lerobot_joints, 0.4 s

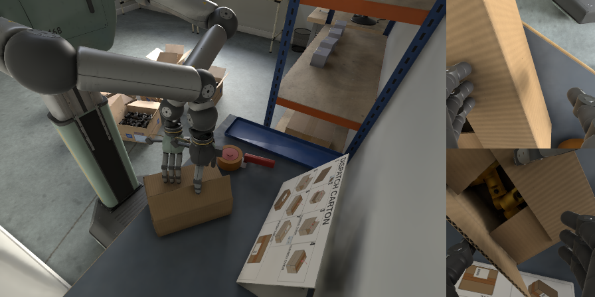R joints 88 -2 -113 66 -70 7 44, 559 20 179, 0 -3 -100, -42 91 -3, 95, tips 0 -60 144, 23 53 147, 0 53 147, -23 53 147. L joints 72 27 -109 108 -51 -29 104, 424 27 102, 15 -23 -96, -52 81 -28, 110, tips 0 65 145, 23 -63 146, 0 -63 147, -23 -63 147. Torso joints 877. Base. Camera 860 -329 776, -38 58 -72, 82 58 4
{"right_j1.pos": 88.2, "right_j2.pos": -1.6, "right_j3.pos": -112.8, "right_j4.pos": 66.3, "right_j5.pos": -70.1, "right_j6.pos": 6.7, "right_j7.pos": 44.3, "right_grip.pos": 75, "right_thumb_x.pos": 0.0, "right_thumb_y.pos": -59.5, "right_thumb_z.pos": 144.1, "right_index_x.pos": 23.0, "right_index_y.pos": 52.9, "right_index_z.pos": 146.8, "right_middle_x.pos": 0.0, "right_middle_y.pos": 53.1, "right_middle_z.pos": 147.0, "right_ring_x.pos": -23.0, "right_ring_y.pos": 52.7, "right_ring_z.pos": 146.8, "left_j1.pos": 72.0, "left_j2.pos": 27.0, "left_j3.pos": -109.2, "left_j4.pos": 107.9, "left_j5.pos": -51.3, "left_j6.pos": -28.8, "left_j7.pos": 104.0, "left_grip.pos": 87, "left_thumb_x.pos": 0.0, "left_thumb_y.pos": 64.7, "left_thumb_z.pos": 144.8, "left_index_x.pos": 23.0, "left_index_y.pos": -62.7, "left_index_z.pos": 146.5, "left_middle_x.pos": 0.0, "left_middle_y.pos": -62.9, "left_middle_z.pos": 146.9, "left_ring_x.pos": -23.0, "left_ring_y.pos": -62.9, "left_ring_z.pos": 146.9, "t1.pos": 877.2, "forward.pos": 0.0, "left.pos": 0.0, "turn_left.pos": 0.0}

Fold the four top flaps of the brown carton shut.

{"right_j1.pos": 84.0, "right_j2.pos": -1.0, "right_j3.pos": -112.9, "right_j4.pos": 65.4, "right_j5.pos": -66.2, "right_j6.pos": 5.8, "right_j7.pos": 43.3, "right_grip.pos": 61, "right_thumb_x.pos": 0.0, "right_thumb_y.pos": -50.3, "right_thumb_z.pos": 146.1, "right_index_x.pos": 23.0, "right_index_y.pos": 53.3, "right_index_z.pos": 146.8, "right_middle_x.pos": 0.0, "right_middle_y.pos": 53.6, "right_middle_z.pos": 146.9, "right_ring_x.pos": -23.0, "right_ring_y.pos": 53.1, "right_ring_z.pos": 146.8, "left_j1.pos": 72.0, "left_j2.pos": 25.3, "left_j3.pos": -109.3, "left_j4.pos": 105.7, "left_j5.pos": -53.2, "left_j6.pos": -27.3, "left_j7.pos": 104.9, "left_grip.pos": 86, "left_thumb_x.pos": 0.0, "left_thumb_y.pos": 65.2, "left_thumb_z.pos": 144.7, "left_index_x.pos": 23.0, "left_index_y.pos": -61.8, "left_index_z.pos": 147.4, "left_middle_x.pos": 0.0, "left_middle_y.pos": -60.8, "left_middle_z.pos": 147.7, "left_ring_x.pos": -23.0, "left_ring_y.pos": -58.7, "left_ring_z.pos": 148.5, "t1.pos": 876.4, "forward.pos": 0.0, "left.pos": 0.0, "turn_left.pos": 0.0}
